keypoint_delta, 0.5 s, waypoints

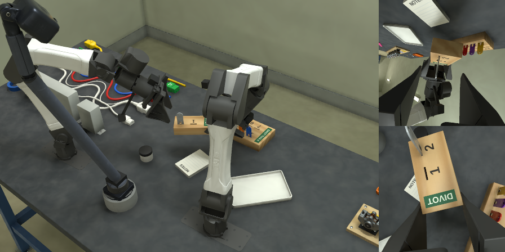R -3 942 1132, -57 82 7, 14 1 99, 61. L -130 892 1137, 80 60 -5, 6 0 100, 68. Camera 1063, -4 64 77, 100 7 0

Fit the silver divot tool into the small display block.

R500500500501500510499500490 L532511492504495480504493512
